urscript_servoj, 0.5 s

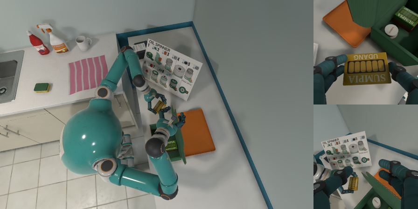R joints 118 56 -6 108 90 -97 129, 478 -79 389, 51 73 -46, 73 -65 -22, 48, tips 0 -33 146, 12 32 146, -12 32 147. L joints 117 84 -51 138 -85 74 -53, 435 103 117, 41 -39 -82, -76 -65 -7, 76, tips 0 49 145, 12 -42 147, -12 -45 147. Torso joints 322. Base. Camera 361 -421 1164, 5 46 -89, 98 -19 -4
servoj([2.0550, 0.9788, -0.1118, 1.8772, 1.5668, -1.6982, 2.2515]) # right
rq_move(158) # right
set_thumb([0.000, -0.033, 0.146]) # right
set_index([0.012, 0.032, 0.146]) # right
set_middle([-0.012, 0.032, 0.147]) # right
servoj([2.0408, 1.4629, -0.8929, 2.4091, -1.4882, 1.2874, -0.9327]) # left
rq_move(102) # left
set_thumb([0.000, 0.049, 0.145]) # left
set_index([0.012, -0.042, 0.147]) # left
set_middle([-0.012, -0.045, 0.147]) # left
set_torso([0.322])
set_base([0.000, 0.000, 0.0000])

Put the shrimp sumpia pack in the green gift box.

servoj([2.0586, 0.9791, -0.1115, 1.8752, 1.5677, -1.6991, 2.2514]) # right
rq_move(157) # right
set_thumb([0.000, -0.034, 0.146]) # right
set_index([0.012, 0.032, 0.147]) # right
set_middle([-0.012, 0.033, 0.146]) # right
servoj([2.3110, 0.9208, -1.1012, 2.2804, -1.7357, 1.6138, -0.1906]) # left
rq_move(132) # left
set_thumb([0.000, 0.046, 0.145]) # left
set_index([0.012, -0.043, 0.147]) # left
set_middle([-0.012, -0.040, 0.147]) # left
set_torso([0.321])
set_base([0.000, 0.000, 0.0001])
